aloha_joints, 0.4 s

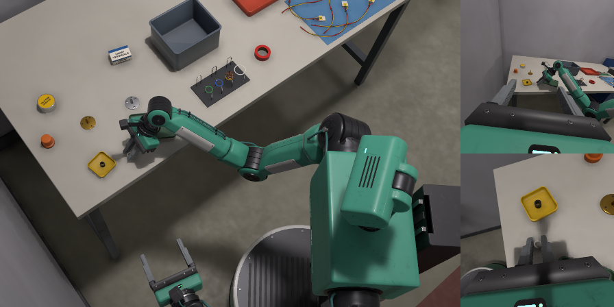R joints 28 7 11 96 26 -98 142, 683 -300 21, 47 33 -82, 58 -82 1, 16. L joints 33 34 -20 130 -108 55 -6, 531 80 296, 46 -87 -16, -88 -47 -1, 84. Torso joints 633. Camera 450 397 1596, -5 -42 -91, -100 -4 8
[0.577, 0.601, -0.350, 2.272, -1.889, 0.962, -0.103, 0.77, 0.483, 0.122, 0.187, 1.672, 0.460, -1.703, 2.480, 0.15, 0.633]

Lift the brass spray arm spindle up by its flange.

[0.662, 0.460, -0.553, 2.137, -2.050, 1.008, -0.106, 0.33, 0.519, 0.126, 0.193, 1.687, 0.465, -1.755, 2.498, 0.23, 0.633]
